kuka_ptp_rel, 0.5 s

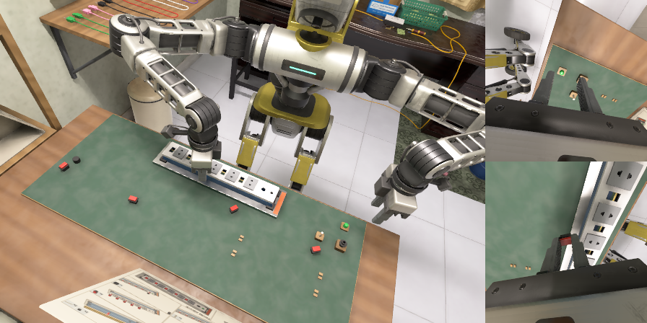R joints 106 45 -106 113 -82 81 -45, 405 -170 98, 1 0 -100, -94 -35 0, 19. L joints 100 69 -92 120 -83 95 -36, 370 285 133, 0 0 -100, 100 7 0, 40. Torso joints 320. Base. Camera 824 10 728, -62 -11 -78, -31 94 11

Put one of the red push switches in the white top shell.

R: PTP_REL {A1 0.35, A2 7.40, A3 -1.65, A4 13.62, A5 -3.37, A6 -1.13, A7 30.02}
R: GRIP(0.0)
